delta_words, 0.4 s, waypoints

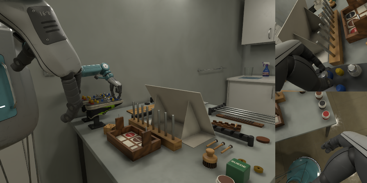R -159 37 260, -58 65 49, 71 70 -9, 96, tips 15 -12 123, 21 106 124, 4 106 125. L -157 230 1066, 0 100 0, -90 0 43, 13, tips 16 -27 125, 15 -65 126, 7 -45 64. Base. Camera 416, -1 18 98, 100 4 0

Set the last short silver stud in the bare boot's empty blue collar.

R right 0t500500500i500500500 L up 10 open 2t499500499i500499500m500501509 B500500500
